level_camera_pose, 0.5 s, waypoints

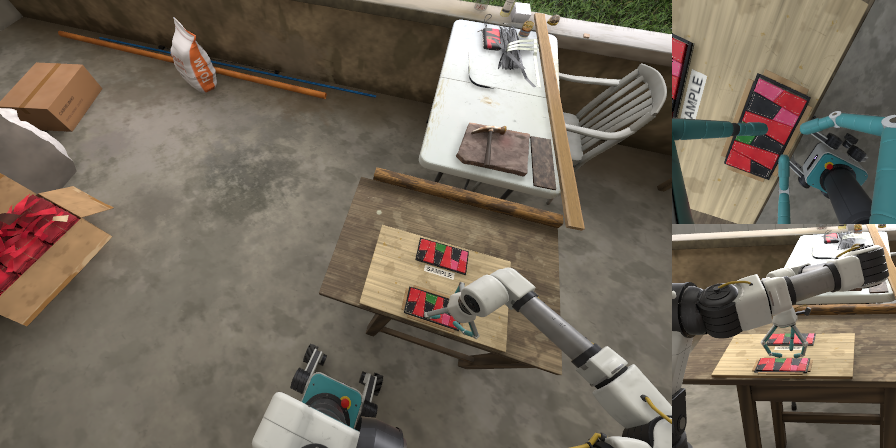R 356 976 163, 2 100 1, -41 1 -91, 47, tips 0 -30 167, 26 15 167, -26 15 167. Base. Camera 1027, -1 89 46, 100 1 0
R589744291502600501459501409047t500500500i500500500m500500500 B500500500

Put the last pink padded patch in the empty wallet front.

R579740286500600500544500410047
